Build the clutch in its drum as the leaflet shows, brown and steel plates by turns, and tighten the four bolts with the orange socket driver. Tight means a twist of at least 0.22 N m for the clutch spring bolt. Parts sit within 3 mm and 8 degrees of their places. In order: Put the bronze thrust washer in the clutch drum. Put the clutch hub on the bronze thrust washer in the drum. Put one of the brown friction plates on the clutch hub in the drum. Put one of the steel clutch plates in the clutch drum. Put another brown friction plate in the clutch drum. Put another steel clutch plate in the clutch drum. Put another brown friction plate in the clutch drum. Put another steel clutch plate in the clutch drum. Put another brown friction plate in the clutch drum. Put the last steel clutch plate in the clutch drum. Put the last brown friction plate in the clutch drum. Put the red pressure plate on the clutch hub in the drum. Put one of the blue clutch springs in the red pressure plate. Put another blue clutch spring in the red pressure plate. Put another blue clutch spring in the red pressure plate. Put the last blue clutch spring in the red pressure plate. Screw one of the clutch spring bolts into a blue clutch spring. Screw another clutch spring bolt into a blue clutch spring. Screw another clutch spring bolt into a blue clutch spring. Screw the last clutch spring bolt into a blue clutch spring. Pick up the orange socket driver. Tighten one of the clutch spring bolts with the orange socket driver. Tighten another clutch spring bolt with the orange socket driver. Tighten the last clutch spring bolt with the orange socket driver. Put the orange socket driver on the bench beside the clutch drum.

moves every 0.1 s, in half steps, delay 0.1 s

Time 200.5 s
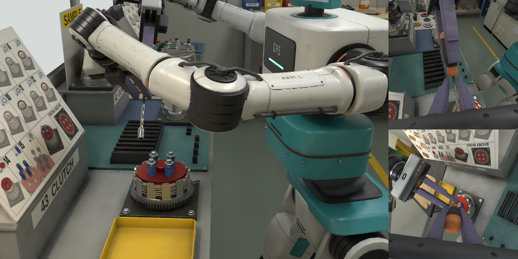C522 R470574515497571430484569571030e511547623 L470584507526569568597484479020e508556415

L490468467500498500540
L497466444501492502540
L511474430504482505540e544492422
R504494489506502500500 L528492428505474506540
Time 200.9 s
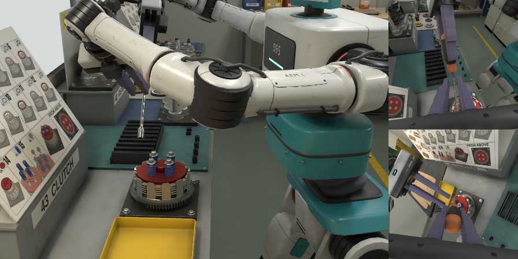C522 R470574515497571430484569571030e511547623 L469578500524569568597485482020e510554410

R504486478516502500500 L542508432505468509540
R507480465526502499500 L546516434505466509540
R509478455530502498500 L547518435507466508519
R509478452530502498500 L547520435507468508500
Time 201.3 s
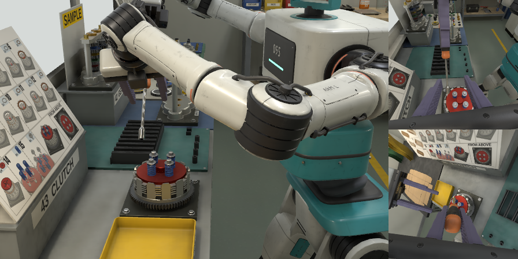C522 R471571511497579438485561578029e505541616 L476579485502567574600492505064e529556387

R509480450531502499500e464432407 L547518435505468509500
R509482447533502498500e471430393 L544518438505470509500
R508486445533504498500e479438388 L541516440507472508500
R508490445533504498500e490450384 L532514451504476505500
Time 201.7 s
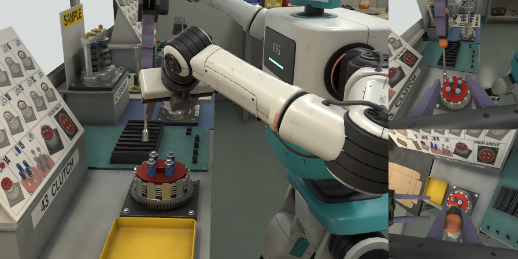C522 R473567499498592460487539591029e497526595 L486583470478563574595498530065e556559372

R508492445531502499500e496458379 L524510466503484503500
R507498447531502499500e503468378 L514506483501492502500
R507504447530502498500e510478377 L505502493
R505510454526502499500
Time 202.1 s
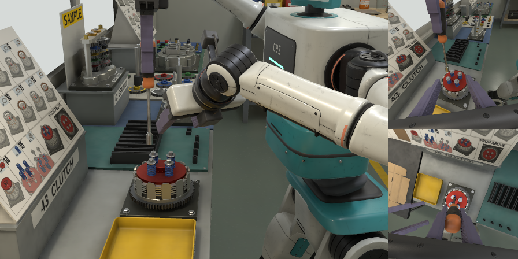C522 R475565487499599485490515598029e495517568 L492585462466560572590500543065e573559368

R504516465518502500500
R501522480508500501500
R500528494
R500520500
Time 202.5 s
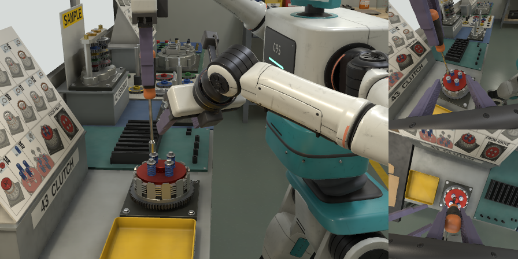C522 R476569479500600500491500600029e497516550 L492585462466560572591500543065e573559368

R500506500500500500500
hold
hold
hold
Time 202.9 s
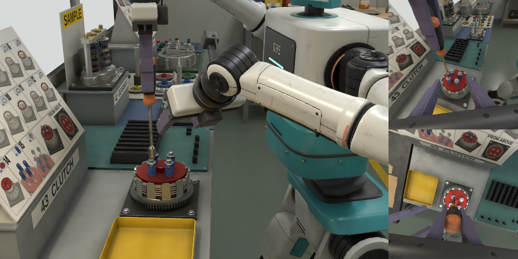C522 R476571479500600500491500600029e496517550 L492585462466560572591500542065e573559368

R497502500500506500500
R496504495500514500500
R496504495
R499502498500504500500
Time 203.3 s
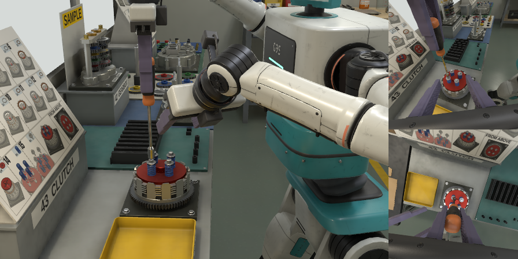C522 R475572479500600500496500600029e496517550 L492585462466560572591500542065e573559368

R500506500
R500510500
R500512500 L500500500
R500512500502504499500
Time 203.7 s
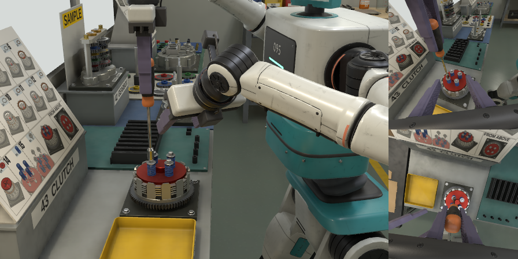C522 R475572479500600500498500600029e496518550 L492585462466560572591500542065e573559368

R499500498500500500500
hold
hold
hold
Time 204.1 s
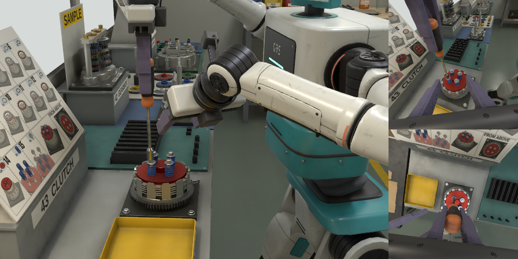C522 R475572479500600500498500600029e496518550 L492585462466560572591500542065e573559368

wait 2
R501498502
R503496503
R503496503502500499500
hold
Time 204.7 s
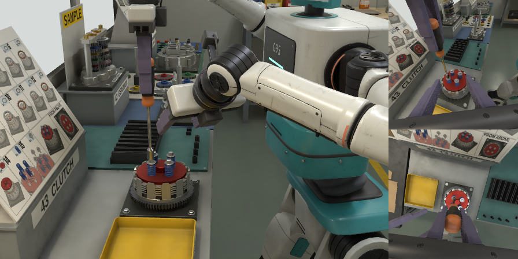C522 R475572479500600500498500600029e496517550 L492585462466560572591500542065e573559368

hold
hold
R500500500
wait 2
R501500502
hold
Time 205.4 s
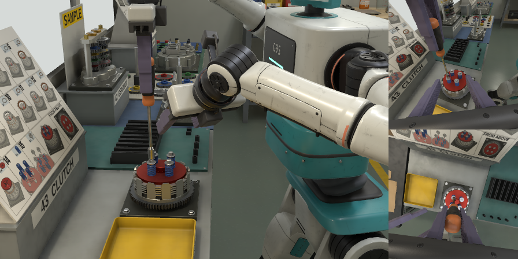C522 R475572479500600500498500600029e496518550 L492585462466560572591500542065e573559368

hold
hold
R499500498
R499500496
R499500496
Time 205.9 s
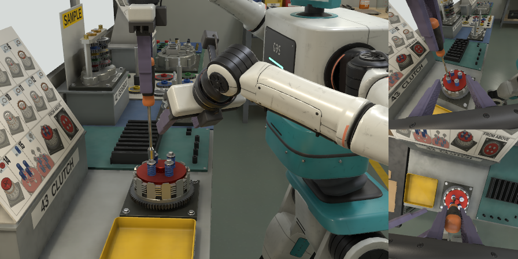C522 R475572479500600500498500600029e496518550 L492585462466560572591500542065e573559368

R499502498
R500504500
R500508500
R500510500
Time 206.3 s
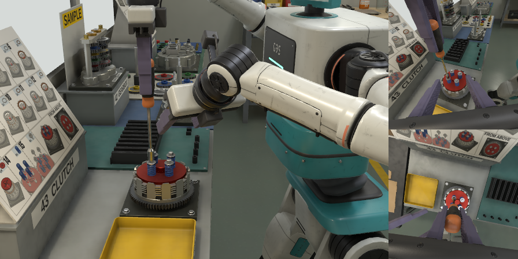C522 R475573478500600500498500600029e496518549 L492585462466560572591500542065e573559368

R498506501500504500500
R498502501500512500500
R498500501500550500500
R498500504500592500500
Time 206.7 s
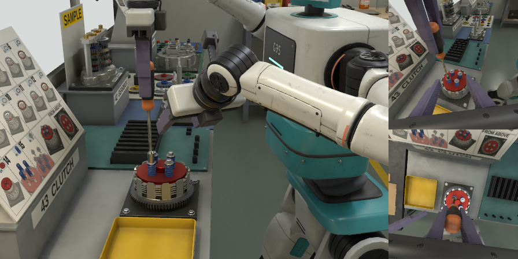C522 R475574479500600500507500600029e496518550 L492585462466560572591500542065e573559368

R498500504500610500500e514476504
R500500506500614500500
R501500504501616502500
R501500504500616500500
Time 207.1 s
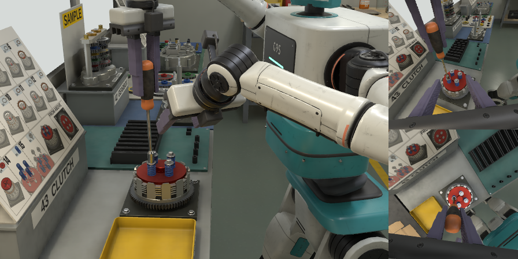C522 R474574480500600500579500562029e498514551 L492585462466560572591500542065e573558368

R502500506500614500500e521474500
R504500505500614500500
R505500503500616500500
R506500500500616500500e527472492
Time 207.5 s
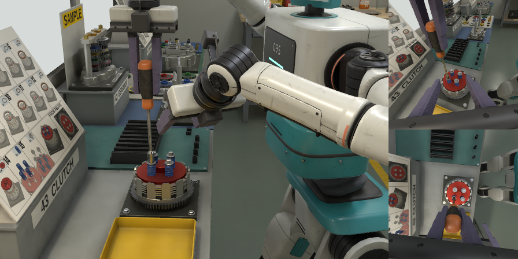C522 R475574481500600499598500478029e503509551 L492585462466560572591500542065e573559368

R506500500502616499500
R506500500500616500500
R507500499500614500500
R506500498500614500500e533476480
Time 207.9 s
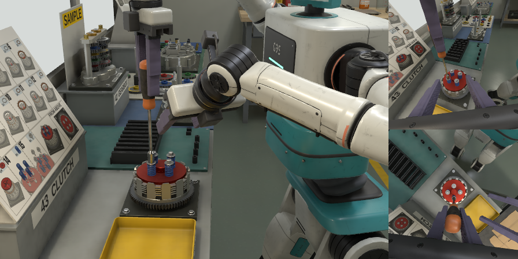C522 R476574481500600500545500411029e508503549 L492585462466560572591500542065e573559368

R505500496500616500500
R503500495500616500500e517492486
R502500496500616500500e500502494
R500500494500616500500e496504498
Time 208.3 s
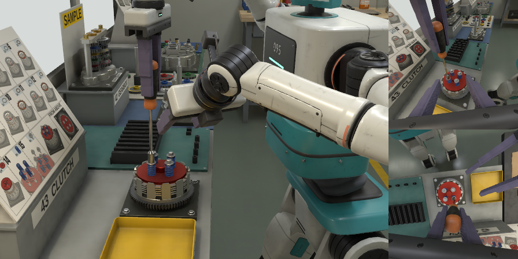C522 R477574480499600500460500408029e514499545 L492585462466560572591500542065e573559368

R499500496500616500500e493506498
R499500496500612500500e497504497
R499500496500594500500e500502497
R497500497500570500500
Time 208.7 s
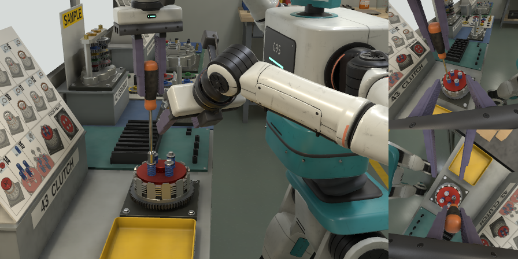C522 R477574479500600501405500470029e513500544 L492585462466560572591500542065e573559368

R499500498500546500500
R500500500500528500511
R500500500500514500500
hold
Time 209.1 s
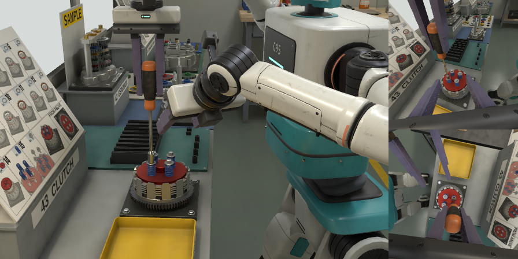C522 R477574479500600501400500501029e514500543 L492585462466560572591500542065e573558368

hold
hold
hold
R500500500500496500500
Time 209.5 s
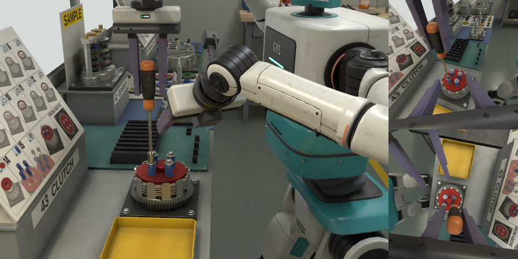C522 R477574479500600501400500502040e514500543 L492585462466560572591500542065e573558368

R498502504500468500500
R497504508500436500500
R497504508500418500500
R497502505500404500500
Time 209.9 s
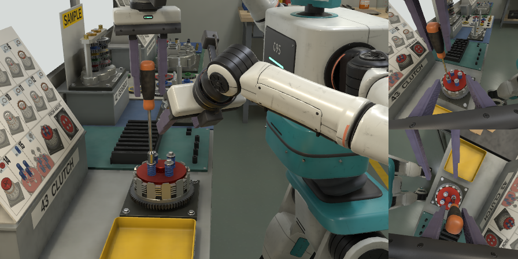C522 R476575480500600500405500470040e512501545 L492585462466560572591500542065e573558368

R498500501500392500500
R500500500500386500500
R500500500500386500500
R500500500500386500500e479520510
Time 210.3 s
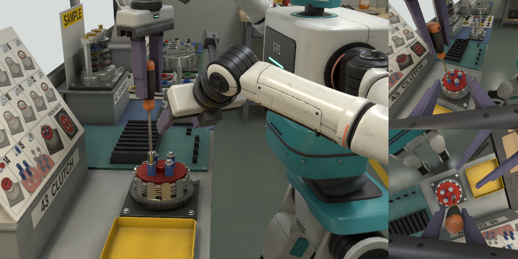C522 R476575480500600500458500409040e506505549 L492585462466560572591500542065e573558368

R500500500500386500500
R500500500500386500500
R500502500500386500500
R500502500500386500500
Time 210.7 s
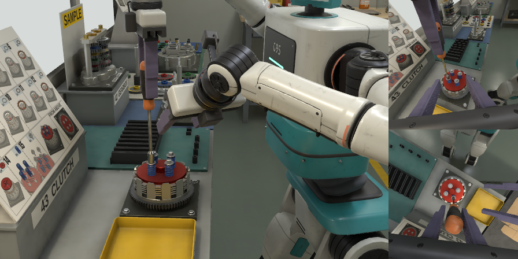C522 R476575480499600500542500409040e501510551 L492585462466560572591500542065e573559368

R500500500500386500500e484520503
R500500500500386500500
R500500500500386500500
R500500500500386500500
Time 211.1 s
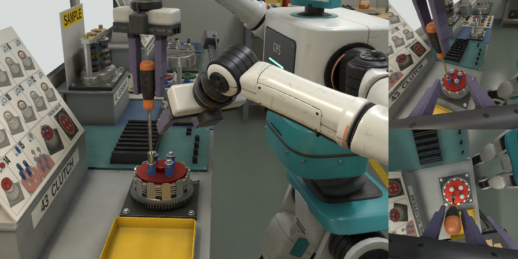C522 R476575480500600500597500474040e497515552 L492585462466560572591500542065e573559368

R500500500500388500500
R500500500502388499500e492516497
R500500500502386499500
R502500499500384500500
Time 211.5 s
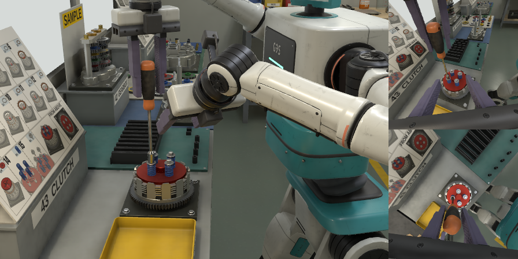C522 R476575480500600500582500557040e494520552 L492585462466560572591500542065e573559368

R500502500500386500500
R500500500500386500500
R500500500500386500500
R500500500500386500500e495512497
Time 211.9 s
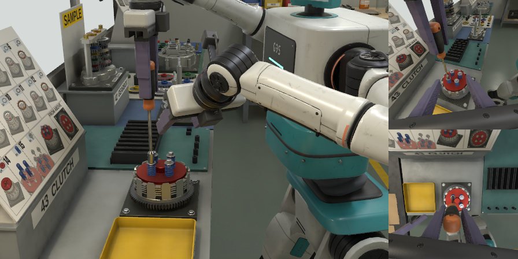C522 R476575480500600500509500600040e492525551 L492585462466560572591500542065e573559368

R500502500500396500500e500500497
R502500499500438500500
hold
hold
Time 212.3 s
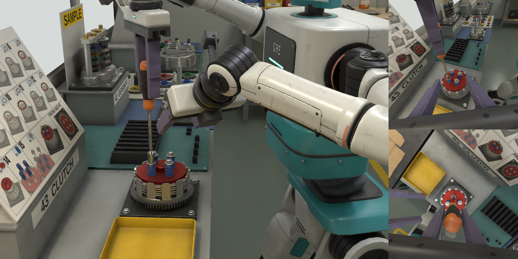C522 R476575480501600500451500587040e491526551 L492585462466560572591500542065e573559368

R498500501501500502460
hold
hold
hold
